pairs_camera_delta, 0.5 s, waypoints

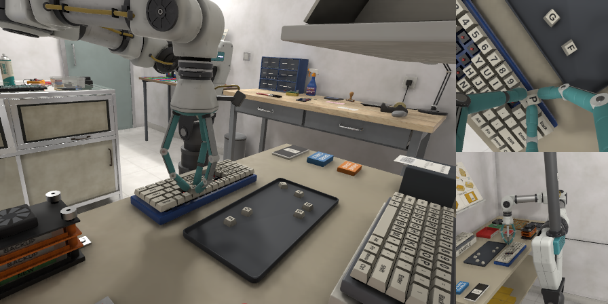R -68 64 535, -6 95 32, -28 29 -91, 16, tips 0 -14 199, 13 7 199, -12 7 200. Base. Camera 300, 7 -94 -33

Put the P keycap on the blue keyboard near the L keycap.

position x=-23 y=-5 z=+27 rotation rx=+1.9 ry=-17.9 rz=-5.5 grip=-3 thumb thumb_x=+0 thumb_y=+1 thumb_z=+0 index index_x=-2 index_y=-1 index_z=-1 middle middle_x=+2 middle_y=-1 middle_z=-1 | base forward=+0 left=+0 turn_left=+0.0
